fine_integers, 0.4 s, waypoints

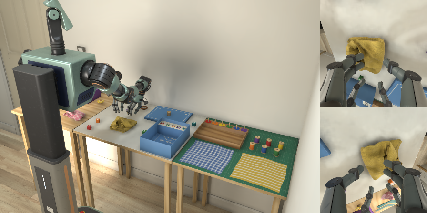R 570 -58 888, -25 28 -93, -95 10 29, 45, tips 0 -31 145, 12 31 147, -12 30 147. L 563 47 889, -25 -27 -93, 95 9 -28, 44, tips 0 31 146, 12 -30 147, -12 -30 147. Base. Camera -923 -1069 1819, 79 42 -44, 47 -88 0
57029,-5765,88834,20162,-23250,-5962,4472,0,-3133,14542,1152,3051,14666,-1151,3047,14668,56256,4703,88861,-20247,-23147,5867,4400,0,3118,14553,1152,-2992,14682,-1151,-2993,14682,0,0,0

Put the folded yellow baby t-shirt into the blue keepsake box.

57244,-5663,82463,20126,-23221,-5872,4538,0,-3168,14583,1151,3088,14672,-1152,3083,14674,56270,4765,82364,-20276,-23148,5978,4414,0,3137,14553,1152,-2952,14689,-1152,-2952,14689,-8,-17,-3
